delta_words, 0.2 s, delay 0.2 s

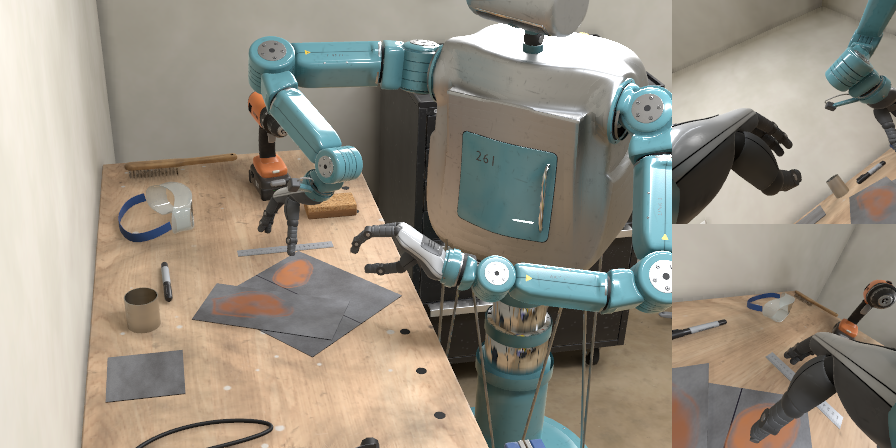R -120 960 1728, -29 93 -21, -51 3 86, 96, tips 15 -12 123, 21 106 124, 4 106 126. L 47 863 1489, -89 42 19, 42 91 -2, 33, tips 13 -22 123, 23 -71 127, 3 -70 126. Camera 1908, 0 47 88, 100 0 0

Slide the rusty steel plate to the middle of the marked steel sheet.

R left 21 up 5 near 70 tipnear 1 ccw 18 tipleft 1t500500500i500500500m500499500 L right 35 up 7 near 51 ccw 12 tipright 10 close 2t501499501i499502499m500500500
